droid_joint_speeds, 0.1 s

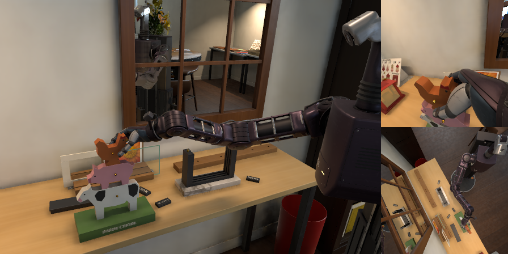R joints 62 12 -49 76 8 -68 111, 714 -10 279, 58 53 -62, 69 -72 2, 46, tips 10 11 105, 20 72 106, 4 67 104, -10 77 102, -23 78 91. Torso joints 711. Base. Camera 346 740 684, 17 -91 -37, -98 -21 6

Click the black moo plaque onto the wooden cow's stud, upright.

[0.00, 0.00, 0.00, -0.01, 0.00, 0.01, 0.00, 0.24, -0.005, 0.016, 0.003, -0.011, -0.021, 0.002, 0.000, 0.000, 0.000, 0.000, 0.000, 0.000, 0.000, 0.000, 0.000, 0.000, 0.000, 0.000, 0.00]
